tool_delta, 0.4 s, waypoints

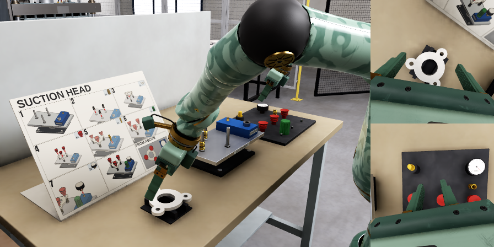R 302 360 1260, -39 90 20, 46 1 89, 36. L -58 409 701, -40 91 13, 33 0 94, 110. Base. Camera 482, 0 35 94, 100 0 0

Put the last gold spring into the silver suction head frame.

R458617524492499517500 L500500500500500500500 B500500500
